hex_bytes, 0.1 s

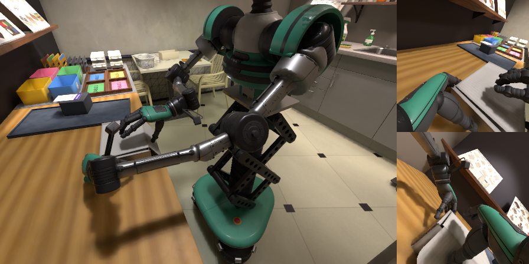R -200 367 505, -60 78 -18, -62 -60 -51, 96, tips 16 -13 122, 21 104 125, 4 104 125, -13 105 122, -28 103 103. L -272 411 430, 11 69 72, 99 0 -15, 96, tips 15 12 123, 20 -99 126, 4 -106 125, -13 -107 122, -28 -104 102. Base. Camera 1291, 0 57 82, 100 0 0

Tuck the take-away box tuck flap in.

80C7DB7E97F080B7F918A8008008008008008008008008008008008008008008008008008008008008000008008008008017EA7FB800800800800800800800800800800800800
